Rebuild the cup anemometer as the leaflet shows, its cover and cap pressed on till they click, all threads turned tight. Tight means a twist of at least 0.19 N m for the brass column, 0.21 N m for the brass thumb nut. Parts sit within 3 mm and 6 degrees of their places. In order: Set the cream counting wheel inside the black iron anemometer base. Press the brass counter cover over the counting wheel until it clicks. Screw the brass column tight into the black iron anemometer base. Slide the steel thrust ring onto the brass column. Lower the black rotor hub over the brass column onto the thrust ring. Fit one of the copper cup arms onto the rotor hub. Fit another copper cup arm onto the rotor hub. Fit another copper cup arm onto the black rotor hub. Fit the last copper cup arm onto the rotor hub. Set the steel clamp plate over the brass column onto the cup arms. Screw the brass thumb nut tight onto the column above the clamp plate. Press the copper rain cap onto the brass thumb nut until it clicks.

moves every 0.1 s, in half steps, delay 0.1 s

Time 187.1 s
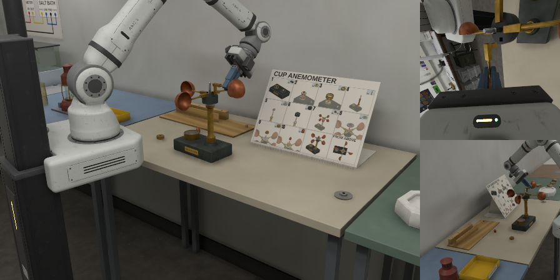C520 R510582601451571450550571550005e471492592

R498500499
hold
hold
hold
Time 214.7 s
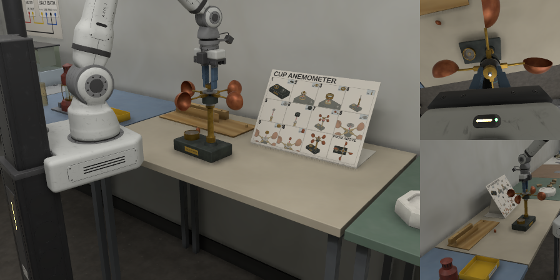C520 R497584617500600501569500427029e436470576

R498504499497500501512
hold
R499502497500500500500
hold
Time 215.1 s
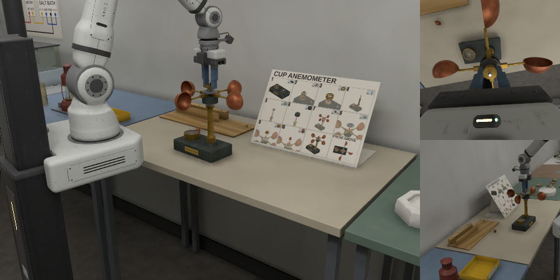C520 R497585617500600500569500427030e436470576

R500500500
hold
R502500501500492500500
R500498500500450500500
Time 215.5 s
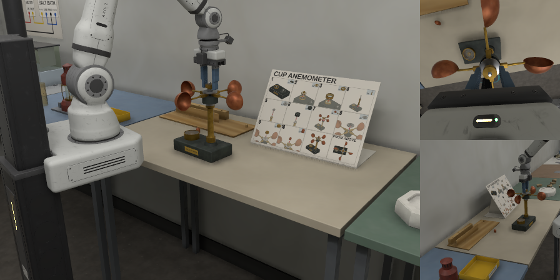C520 R497585617500600500568500427041e436470576

R500496500500406500500
R500496500500384500500
R500498500500380500500
R500500500499380502500
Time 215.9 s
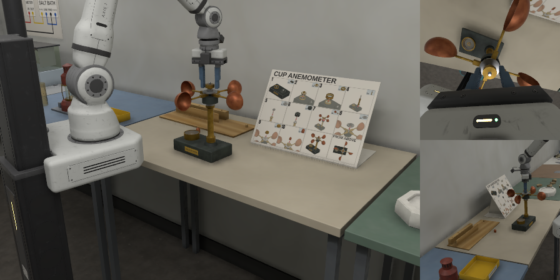C520 R497584617500600500599500487041e436470576

R500500500499380502500
R500500500500380500500
R500500500500380500500
R498500499500380500500
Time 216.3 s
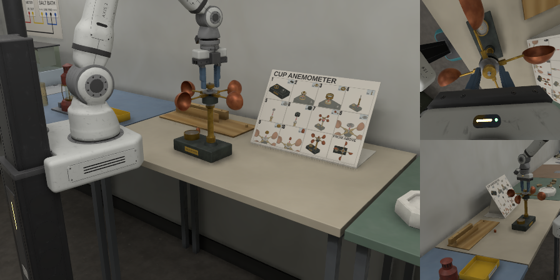C520 R497584617500600500580500560041e436470576

R500500500500380500500
R500500500500380500500
R500500500500380500500
R500500500499380502500
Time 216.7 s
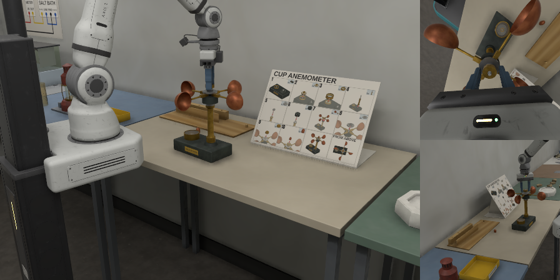C520 R497585617500600500504500600041e436470576

R500500500499380502500
R500500500500380500500
R500500500500380500500
R500498500500380500500
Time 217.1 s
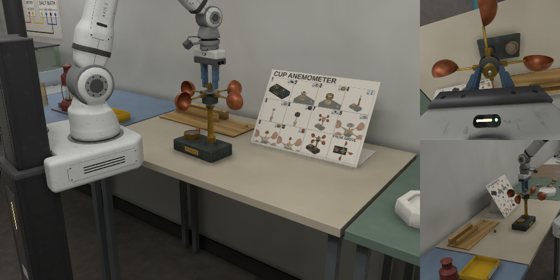C520 R497585617500600500418500558041e436470576

R500500500500380500500
R500500500500380500500
R498500499500380500500
R500500500500380500500
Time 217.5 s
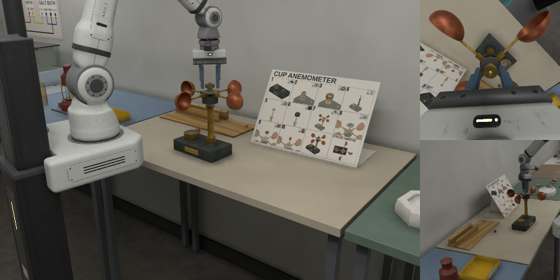C520 R497585617500600500404500473041e436470576

R500500500500380500500
R500498500500380500500
R500498500500380500500
R500500500500380500500
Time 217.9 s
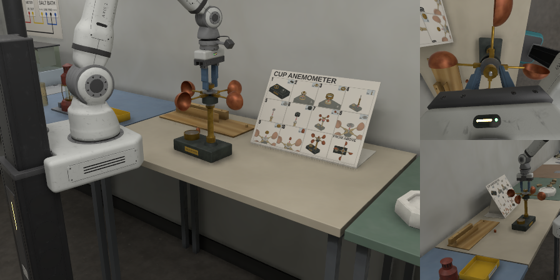C520 R497584617500600500460500409041e436470576

R500500500500388500500
R500500500500430500500
R500500500500474500500
hold
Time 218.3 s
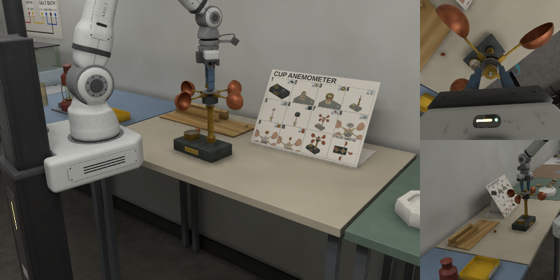C520 R497585617500600500523500403041e436470576

hold
R500500500500500500460
hold
hold
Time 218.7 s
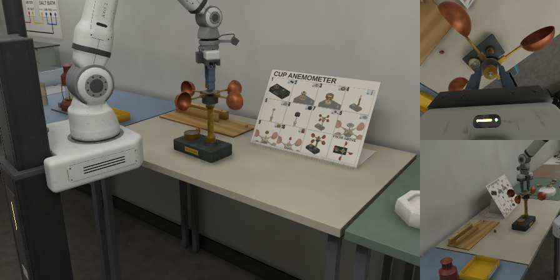C520 R497585617500600500523500403032e436470576

hold
R500498500500510500500
R500498500500550500500
R500500500500594500500
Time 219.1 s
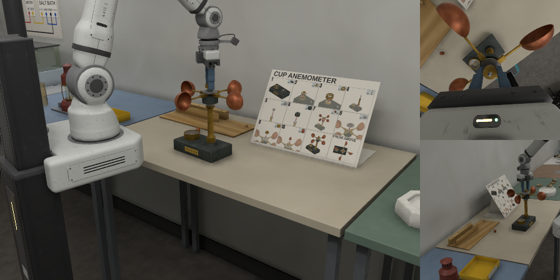C520 R497585617500600500508500400031e436470576

R499500502500616500500
R499500502500620500500
R499500502500620500500
R499500502500620500500
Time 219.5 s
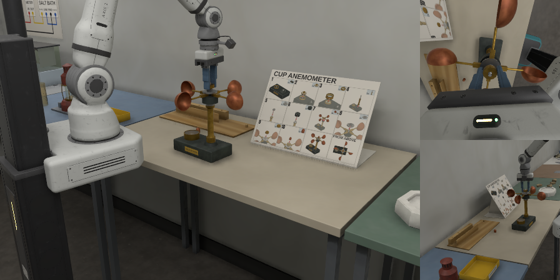C520 R497585616500600500430500429031e436470576

R501500503500620500500
R501500503500620500500
R501500503500620500500
R501500503500620500500
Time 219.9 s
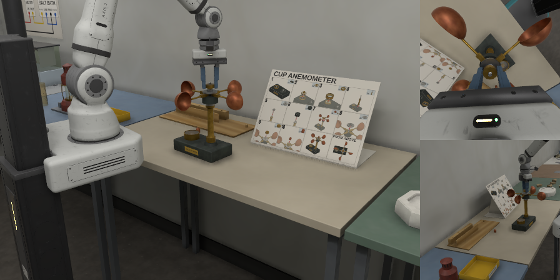C520 R497585616500600500400500498031e436470576

R501500503500620500500
R502500504500620500500
R502500504500620500500
R503500502498620499500
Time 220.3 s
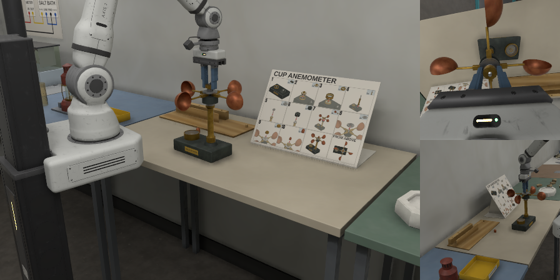C520 R496585616499600500444500583031e436470576

R503500502499620497500
R503500502499620497500
R503500502501620498500
R504500500501620498500
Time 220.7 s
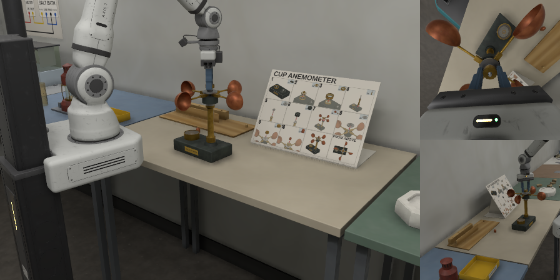C520 R496585617499600500529500596031e436470576

R503500499498620499500
R503500499498620499500
R503500499499620497500
R503500499499622497500
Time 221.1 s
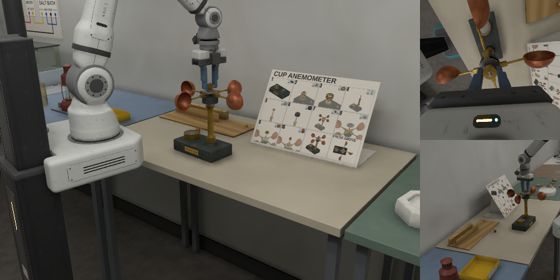C520 R497585617499600500588500548031e436470576

R503500499500622500500
R501500498501620498500
R501500498499620497500
R501500498500612500500
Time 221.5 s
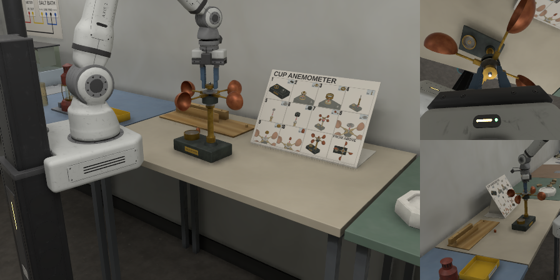C520 R497585617500600500588500452031e436470576

R500500500500570500500
R500500500498526499500
hold
hold
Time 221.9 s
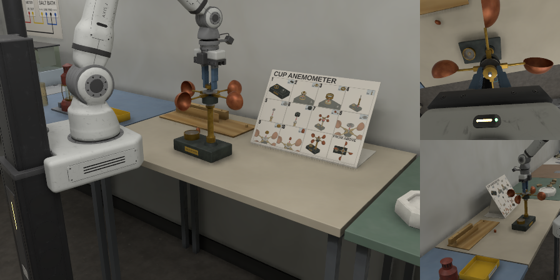C520 R497585617499600500569500427031e436470576

R500500500500500500510
hold
hold
hold
R500498500500492500500
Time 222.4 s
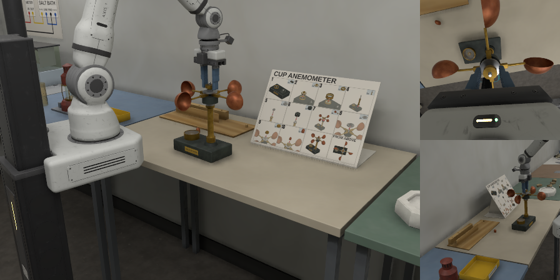C520 R497585617499600500569500427041e436470576

R500498500500450500500
R500500500500406500500
R500500500500386500500
R500500500500382500500
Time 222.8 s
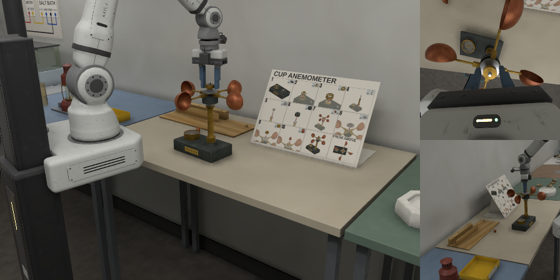C520 R497585617500600500597500476041e436470576

R498500499500380500500
R498500499500380500500
R500500500500380500500
R500500500500380500500
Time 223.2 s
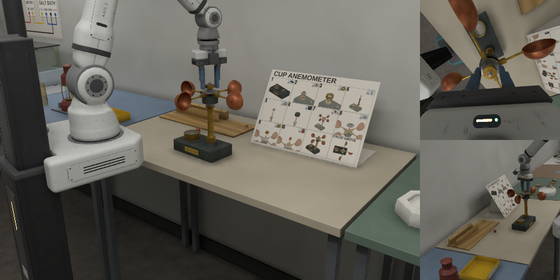C520 R497585617500600500586500550041e436470576

R500500500499380502500
R500498500499380502500
R500498500500380500500
R500500500500380500500
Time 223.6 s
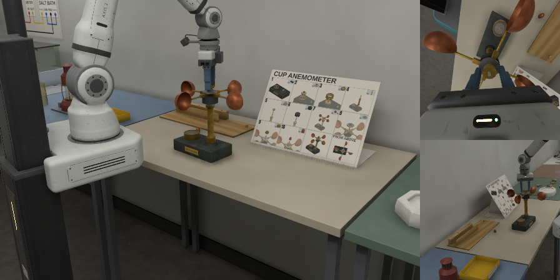C520 R497585617500600500505500600041e436470576

R501500498500380500500
R500500500499380502500
R500500500499380502500
R500500500500380500500
